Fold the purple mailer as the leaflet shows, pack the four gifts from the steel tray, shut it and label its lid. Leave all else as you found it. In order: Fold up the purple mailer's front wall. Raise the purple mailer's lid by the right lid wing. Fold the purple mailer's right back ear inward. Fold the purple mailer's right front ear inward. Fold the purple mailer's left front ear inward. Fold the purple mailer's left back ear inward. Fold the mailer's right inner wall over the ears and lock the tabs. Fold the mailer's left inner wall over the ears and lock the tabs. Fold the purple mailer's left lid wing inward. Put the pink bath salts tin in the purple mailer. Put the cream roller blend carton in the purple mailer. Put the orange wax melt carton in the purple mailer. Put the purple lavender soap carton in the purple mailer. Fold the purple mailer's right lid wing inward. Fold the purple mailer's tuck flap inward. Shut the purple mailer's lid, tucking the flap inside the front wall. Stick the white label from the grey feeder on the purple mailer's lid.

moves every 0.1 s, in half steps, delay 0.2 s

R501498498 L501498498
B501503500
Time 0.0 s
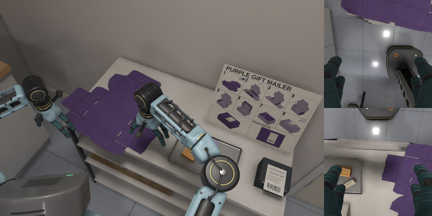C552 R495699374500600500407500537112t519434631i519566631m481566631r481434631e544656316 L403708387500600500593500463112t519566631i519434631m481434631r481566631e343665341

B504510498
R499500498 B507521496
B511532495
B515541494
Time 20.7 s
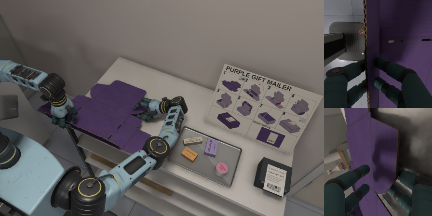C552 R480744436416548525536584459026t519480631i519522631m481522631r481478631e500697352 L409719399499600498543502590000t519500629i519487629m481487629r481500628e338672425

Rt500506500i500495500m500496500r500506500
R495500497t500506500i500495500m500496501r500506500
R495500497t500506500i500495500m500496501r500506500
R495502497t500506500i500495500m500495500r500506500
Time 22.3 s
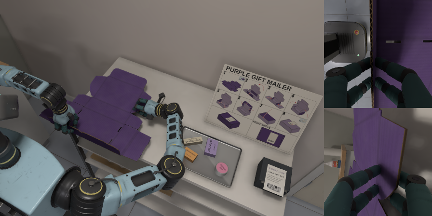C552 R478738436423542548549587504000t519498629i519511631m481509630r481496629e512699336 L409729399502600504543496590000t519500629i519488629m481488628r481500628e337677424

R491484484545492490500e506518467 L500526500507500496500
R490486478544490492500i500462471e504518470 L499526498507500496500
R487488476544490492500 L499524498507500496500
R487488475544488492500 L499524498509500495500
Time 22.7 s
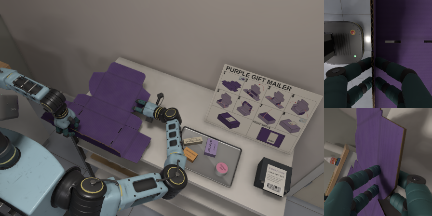C552 R478734435424533557555579527000t519498629i519511631m481509630r481496629e514702329 L409734399504600508543491590000t519500629i519488629m481488628r481500628e337679424

R485488475544488492500 L500524500509500495500
R485488475542488493500 L500524500509500495500
R485490475542488493500e484536479 L500522500509500495500
R485490475541488491500e481536482 L502522499509500495500
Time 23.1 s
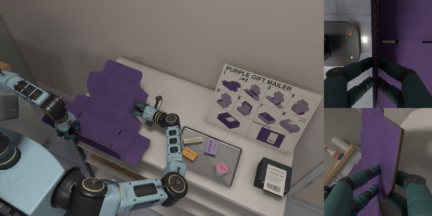C552 R476732431422522559556568548000t519498629i519510631m481508630r481496630e514706324 L409738399505599512543487589000t519500629i519488628m481488628r481501628e337681424

R484490473544486492500 L502522499509500495500
R481490468542484493500 L502524501509500494500
R480492464540480493500e479534491 L501522502509500494500
R478492463537478492500e480530495 L501516502507500496500
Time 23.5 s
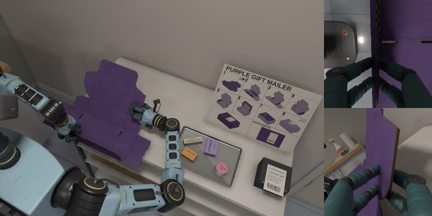C552 R475730427420512559555552565000t519498629i519510630m481508630r481496630e512711320 L409743399507598517542482589000t519501629i519488628m481488628r481501629e337683424

R478496463535478491500 Lt500478484i500532478m500530481r500472477
R478496463535478491500 L502500501
R480498464535478491500
R480500464535476491500
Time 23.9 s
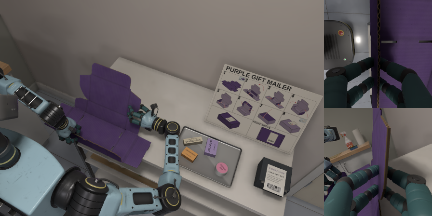C552 R472728422414504552550533580000t519497629i519509630m481508629r481496629e509716318 L409745399509598520542478588000t519501629i519488628m481488628r481501629e337684424

R480500464534476489500m500467476
R480504464534476487500
R480510464533478485500
R480514464533478483500 L502504501502500499500
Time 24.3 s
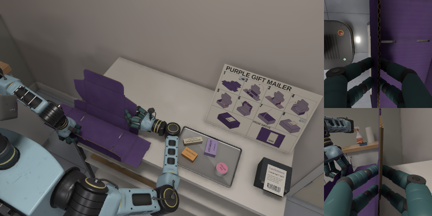C552 R469727416409499541541512590000t519496630i519509629m481508629r481496630e508717318 L409745399509598520542478588000t519501629i519488628m481488628r481501629e337684424

R480516464533478483500
R480516466532478481500 L502506501i500531479m500529482
R480520466532478481500
R483524469530478480500t500525483i500465475
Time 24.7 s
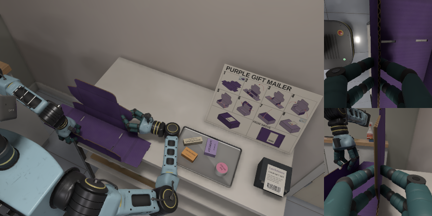C552 R466727410405501531531490595000t519496630i519508629m481508629r481496630e507718318 L409744399510597520542478588000t519501629i519489628m481488628r481501629e337684424

R484528473526480481500
R486532477523482479500e505496503
R488534478523484479500
R488536480521484480500 Li500531480m500528483r500471476
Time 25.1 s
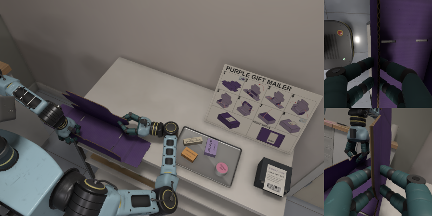C552 R464728404402506521518469593000t519496630i519508629m481508629r481495630e507718318 L409744399510597520542477588000t519501629i519488628m481488628r481501629e337684424

R489536482520484480500
R493530488516486483500
R497516495509490487500
R509496516495492495500 Li500533478
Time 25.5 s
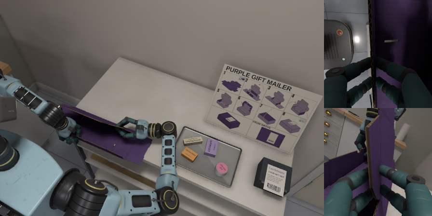C552 R462732401402515514506454588000t519495630i519507629m481508629r481496630e508718317 L410745399510597521542477588000t519500629i519487629m481488628r481501628e337684424

R519480538478494504500t500520488i500473483m500474483r500527481
R528472559464496512500t500507497i500490496m500490496r500510495
R532476566457498516500t500499500i500501500m500501500r500499500
R537484567457500516500t500497500i500503500m500504501r500498500
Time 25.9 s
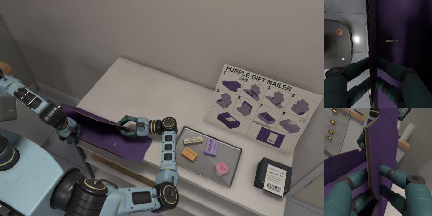C552 R463730403402516510501455590000t519495630i519508629m481508629r481495630e508717321 L410745399510597521542477588000t519500629i519487629m481488628r481501628e337684424

R543494559462502514500t500495499i500504499m500506500r500497499
R552500546473508514500t500483500i500514500m500516501r500485499
R562504529482516511500i500516500m500512501r500483498
R579510510496526507500t500490500i500516500m500508501r500486499
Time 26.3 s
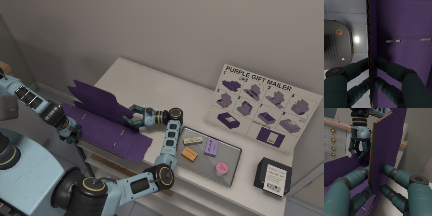C552 R470728414401508506504477597008t519490630i519514630m481512629r481489631e504713336 L410745400510597521542477588000t519500629i519487629m481488628r481500628e337684424

R589514493505532503500t500497501i500506501r500495501
R582516482515524494500i500500501r500500501
R566512476521510486500r500502501
R549510474526498481500i500497500
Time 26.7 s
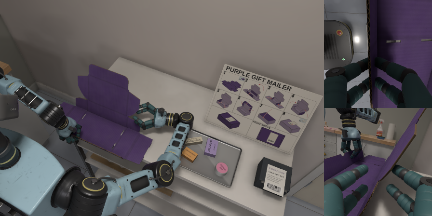C552 R483730416402504520519480596036t519477631i519529631m481522631r481475631e503711338 L409745399510597521542477588000t519500629i519487629m481488628r481500628e337684424

R539508477525492479500i500495500
R526506483518494483500i500496500
hold
hold
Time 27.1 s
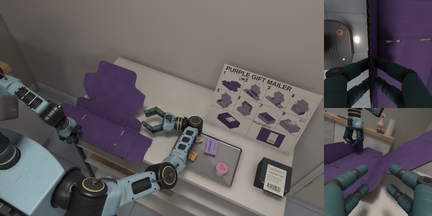C552 R492732413403511522516465592032t519477632i519525631m481522631r481477631e506709336 L410745399510597520542477588000t519500629i519487629m481488628r481500628e337684424

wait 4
R498500499
R498500501
hold
hold
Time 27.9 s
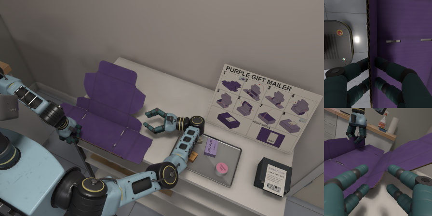C552 R493732412403514521515463592030t519477632i519523631m481522631r481477631e507708336 L410745399510597520542477588000t519500629i519487629m481488628r481500628e337684424

hold
R499504502512496491500t500506500i500495500m500496501r500505500 L499502502493500504500
R500510506524494481500e502482516 L500502506485500506500
R501514510532490473500t500506499i500495500m500496500r500506500e501478518 L501502510480500510500
R501514512533490470500t499506500i500495500m500495500r500506500 L501502512478500510500
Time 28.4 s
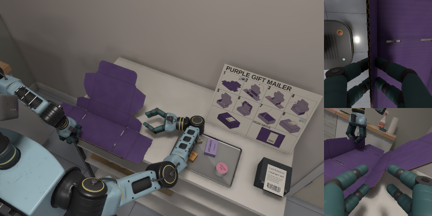C552 R493732412403514521514461591028t519478632i519522631m481522631r481478631e506708337 L410745399510598520542478588000t519500629i519487629m481488628r481500628e337684424

R503514512533490468500t499506500i500495500m500494500r500505500 L503502512476500511500
R501516512533490470500t500505500i500495500r500506500 L503500512476500511500
R501516512533490470500i500495500m500495500r500505500 L503502512476502511500
R501516512535490470500i500499500m500499500r500501500 L503502512478502510500
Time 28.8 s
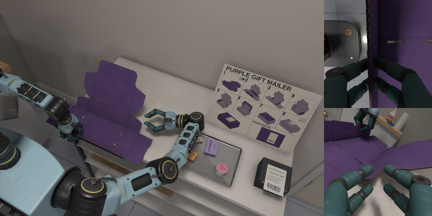C552 R493735414405526519501444583013t518487631i519516631m481516631r481485631e507705339 L410745401504600508543491590000t519500629i519487629m481487629r481500628e337684424

R501516512535490468500t500505498i500494497m500493497r500506497 L501502512478500512500
R503516512535490468500t500501500i500497500m500498500r500502500 L501502512478500512500
R503516512533490470500t500503499i500495498m500495498r500506498 L501502512476500511500t500479486m500530482
R501514512533492470500t500505498i500492497m500491497r500509497 L501504510478502510500
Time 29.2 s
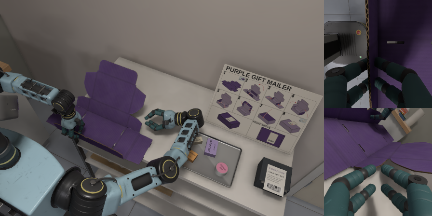C552 R494738417410538520486430570005t519490631i519512631m481512631r481489631e507705339 L410745402498600495544506590000t519500628i519487629m481487629r481500628e338684424

R501514512533492470500t500498501i500501501m500501501r500499501 L500504506483500507500
R501514512535490470500t500497501
R501516510535490470500 L498502501
R501516510535490470500
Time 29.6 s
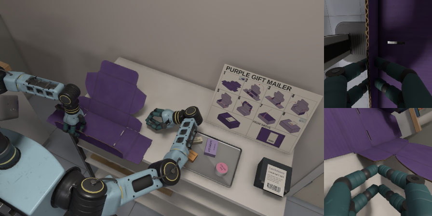C552 R495741419416549524469422554000t519493630i519507629m481507630r481494630e508705337 L411745404492598483543519588000t519500628i519487629m481487629r481500628e339685424

R501516510533490470500
R495516512532492471500r500499500
R463514518523494479500e501508487
R430508519514496490500e497512490
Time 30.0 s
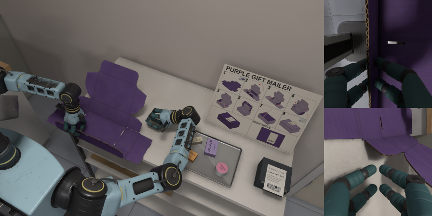C552 R496745421424558530453419536004t519490631i519510631m481510631r481491631e510706333 L411745404492598481543521588000t519500629i519487629m481487629r481500628e340685424

R419494493511498510500
R425480458514500527500
R431474427517500539500
R431476413519500540500
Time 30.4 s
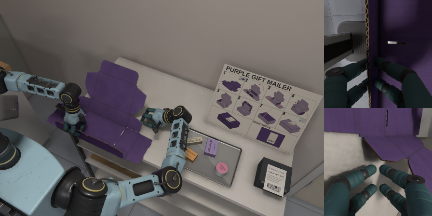C552 R488746424428560534446420525004t519490631i519510631m481510631r481490631e510709330 L411745404492598481543521588000t519500629i519487629m481487629r481500628e340685424

R432486417515500531500
R434498431
R439506442 L500500500m500531481r500473479
R438508455499498502500i500502501
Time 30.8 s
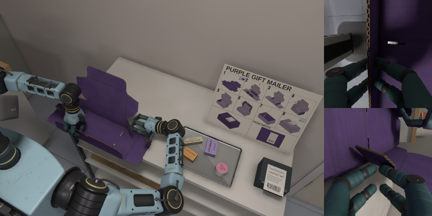C552 R476743412418541540463409517003t519490631i519509630m481510631r481490631e511715314 L411745404492598481543521588000t519500629i519487629m481487629r481499627e340685424

R430504486493498488500e505492495
R419498522487498475500i500502501
R424498558482500463500
R440502576481500460500
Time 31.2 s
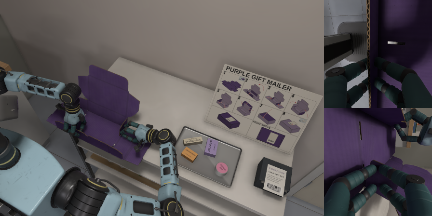C552 R466744404417540540464408517003t519490631i519510631m481510631r481490631e511716306 L411745404492598481543521588000t519500629i519487629m481487629r481500628e340685424

R465510571487500468500i500499500
R484512556
R494510533
R503502510
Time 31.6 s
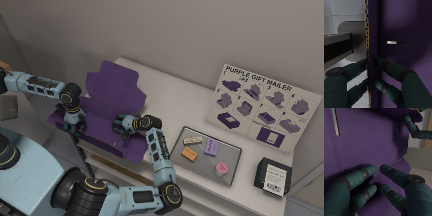C552 R455745415427559534447419525004t519490631i519510631m481510631r481490631e510714321 L411745404492598481543521588000t519499629i519487629m481487629r481500628e340685424

R526486472
R553472436
R575470409i500501500
R582476397r500499501
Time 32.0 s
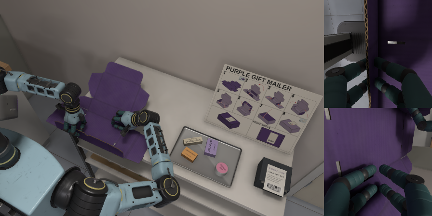C552 R456745418429562534444421526003t519490631i519510631m481510631r481491631e509714324 L411745404492598481543521588000t519499628i519487629m481487629r481500628e340685424

R574486389
R559492379e533434383
R544498370
R531500368
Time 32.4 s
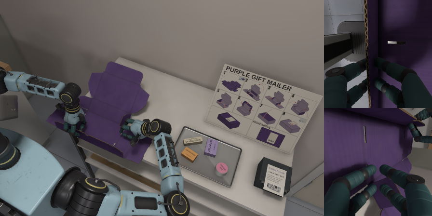C552 R468741402429562535444421526004t519490631i519510631m481510631r481490631e516708307 L411745404492598481543521588000t519499629i519487629m481487629r481500628e340685424

R505504366r500500499
R479506369
R452508374
R437510389
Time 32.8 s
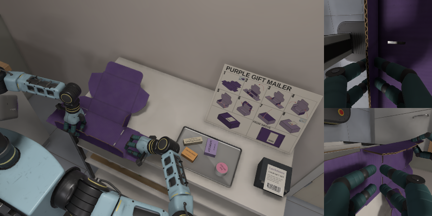C552 R474741381429562535444421526004t519490631i519510631m481510631r481490631e520692287 L411745404492598481543521588000t519499629i519487629m481487629r481500628e340685424

R423514436
R419516491
R448512551 Lt499480486i500534477m500531480
R487504589
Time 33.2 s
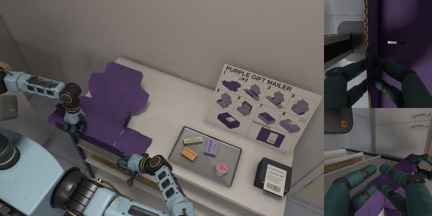C552 R466743363429562534444421526004t519490631i519510631m481510631r481490631e519671280 L411745404492598481543520588000t519499629i519487629m481487629r481500628e340685424

R513500608e488640555
R516498612
R504498615
R488496617
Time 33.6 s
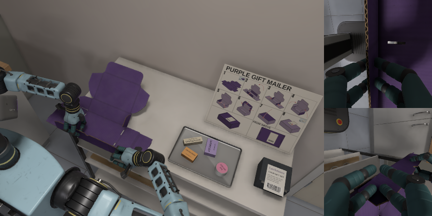C552 R460745374429561534444421526004t519490631i519510631m481510631r481490631e519692284 L411745404492598481543520588000t518499628i519487629m481487629r481500628e340685424

R458496598
R432498570
R413500532
R411500501
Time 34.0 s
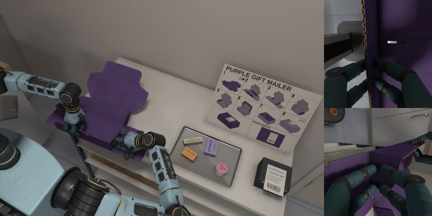C552 R460745393428561533444421526003t519490631i519509631m481509631r481490631e515708300 L411745404492598481542520588000t518499628i519487629m481488629r481500628e340685424

R431500481500502500500i500503501
R454498475i500503501
R476500480
R494498485t500494500i500509501m500506500r500494500
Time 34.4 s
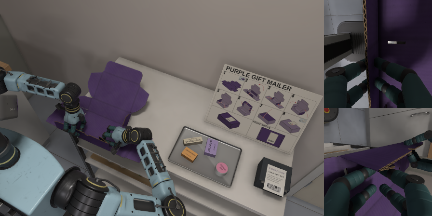C552 R446745396429562534444421526003t519490631i519509631m481510631r481490631e512713306 L411745404492598481543520588000t518499628i519487629m481488629r481500628e340685424

R531494485t500489500i500516500m500511500r500489500
R571486481i500518500 Lt500480487m500533479r500475480
R601482475i500515500
R610480468502500501500
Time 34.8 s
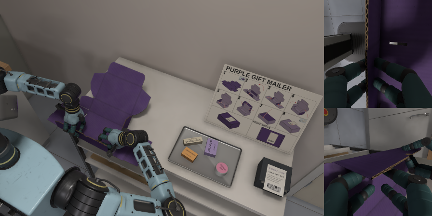C552 R445744394429562534444421527014t519485631i519515631m481515631r481485631e513713304 L411745404492598481543521588000t518499628i519487629m481486629r481498627e340685424

R596488447504500507500i500503500
R577498425506500513500i500495500
R557510404509498518500i500493500e516404413
R543516391510498522500
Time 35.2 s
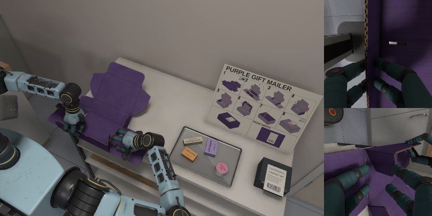C552 R462742388428561535445420526033t519479631i519529631m481521631r481479631e517704295 L411745404492598481543521588000t518499628i519487629m481486629r481499627e340685424

R536520387511500524500i500496500
R529518393511500524500
R521512424509500516500
hold
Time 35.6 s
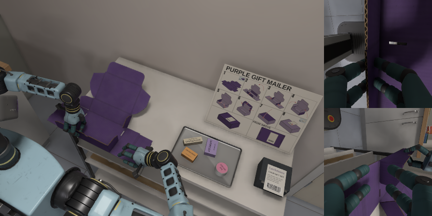C552 R470744371422550537455413521027t519479631i519522631m481521631r481479631e519686281 L411745404492598481543521588000t518499628i519487629m481486629r481499627e340685424

hold
R499500496
hold
hold
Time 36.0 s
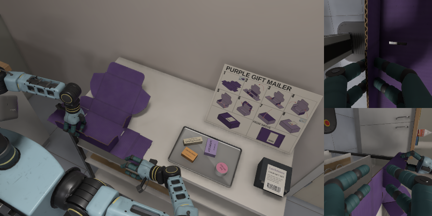C552 R473745362418543539461410518026t519479631i519521631m481521631r481479631e520674280 L411745404492598481543521588000t518499628i519487629m481486629r481499627e340685424

hold
R498504501 L499502498500498500500
R500532500 L499502496500496500500
R503558503
R515556525
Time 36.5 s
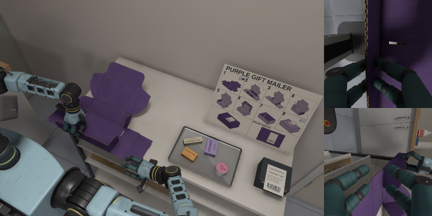C552 R473746362418542539462409518026t519479631i519521631m481521631r481479631e520675280 L411745404492598481543521588000t518499628i519487629m481486629r481499627e340685424

R524530550
R524496550 L499502498
R513468532
R499436513500502500500 Lt501481488i500534476m500533478r500475481
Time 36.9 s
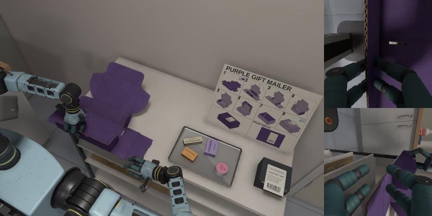C552 R476753367418542539462409518026t519479631i519521631m481521631r481479631e518689280 L411745404492598481542520589000t518499628i519487629m481486629r481499627e340685424

R489410507
R476394513
R460390521r500501500
R442396530501498502500r500502500
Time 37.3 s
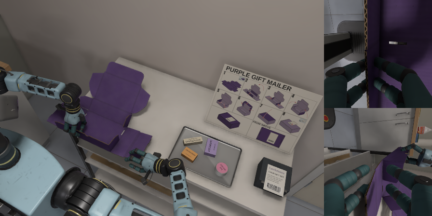C552 R476743370418542539462409518026t519479631i519521631m481521631r481477631e519686280 L411745404492598481541520589000t519499629i519487629m481486629r481499628e340685424

R429406536503498505500r500503500
R420424540508500514500r500504500
R416442541513500524500r500505499
R415460539511500524500e490592525 L498504499501500502500
